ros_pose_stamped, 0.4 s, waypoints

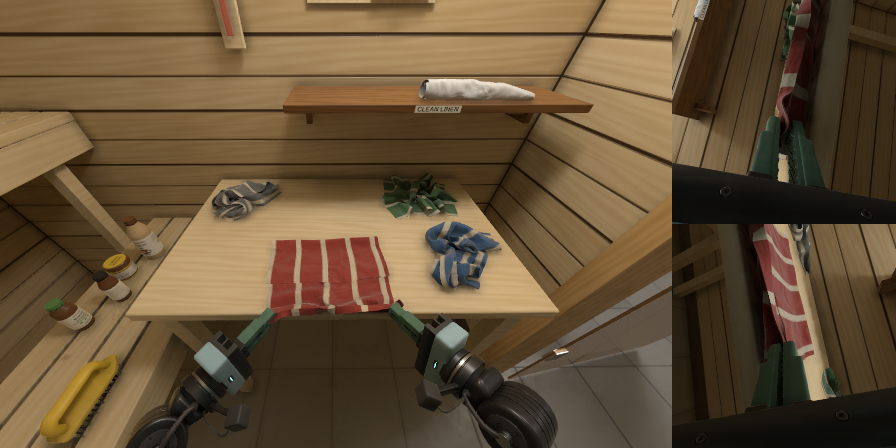R 429 -121 834, 81 54 -22, 26 1 97, 2. L 420 133 829, 84 -54 -3, -3 0 -100, 10. Base. Head 0 42. Camera 215 0 1264, 74 0 -67, 0 -100 0
right_pose: {position: {x: 0.4289, y: -0.1206, z: 0.8344}, orientation: {x: 0.415, y: 0.663, z: 0.568, w: 0.257}}
right_gripper: {position: 0.0018}
left_pose: {position: {x: 0.4203, y: 0.1332, z: 0.8290}, orientation: {x: -0.349, y: 0.627, z: -0.615, w: 0.328}}
left_gripper: {position: 0.0096}
base: {forward: 0.0000, left: 0.0000, turn_left: 0.000}
head: {pan: -0.001, tilt: 0.732}

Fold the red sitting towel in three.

right_pose: {position: {x: 0.4578, y: -0.1195, z: 0.8542}, orientation: {x: 0.468, y: 0.681, z: 0.527, w: 0.197}}
right_gripper: {position: 0.0004}
left_pose: {position: {x: 0.4545, y: 0.1370, z: 0.8509}, orientation: {x: -0.429, y: 0.666, z: -0.563, w: 0.236}}
left_gripper: {position: 0.0000}
head: {pan: -0.004, tilt: 0.732}
